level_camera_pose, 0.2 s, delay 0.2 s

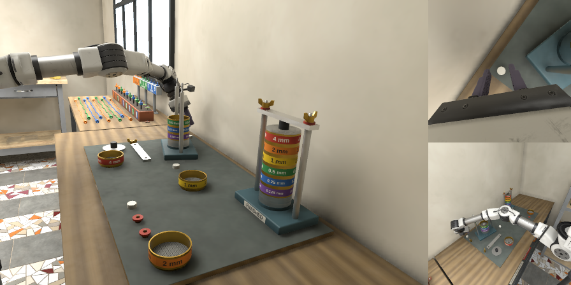R -91 327 1272, 45 88 -12, -25 0 -97, 40. Base. Camera 1264, 2 30 95, 100 -5 0
R477582568545588488475500403040 B500500500

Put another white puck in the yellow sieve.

R478586568545588488475500403040
